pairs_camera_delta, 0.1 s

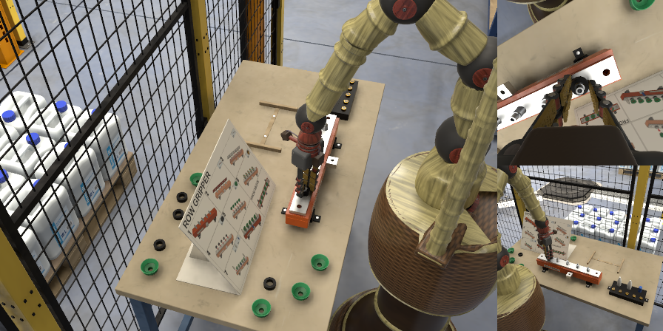R 169 66 1599, 1 69 72, -66 55 -51, 33. Base. Camera 2136, -2 -69 -72

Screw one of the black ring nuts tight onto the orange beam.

position x=+0 y=-1 z=+0 rotation rx=+0.6 ry=+16.2 rz=+16.8 grip=-11 | base forward=+0 left=+0 turn_left=+0.0
